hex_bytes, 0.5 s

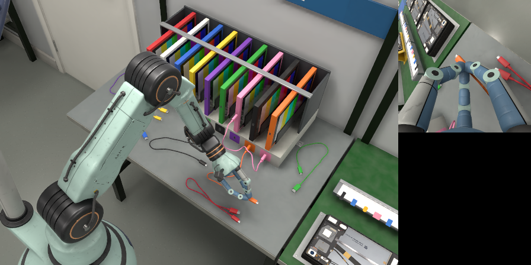R 141 1107 618, 58 55 -60, -54 81 23, 0, tips 0 -6 147, 4 4 149, -8 4 146. Base. Camera 1205, -1 79 62, 100 1 0

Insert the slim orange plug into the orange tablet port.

77872C765AB4752477FF5800800800800800800800800800800800800
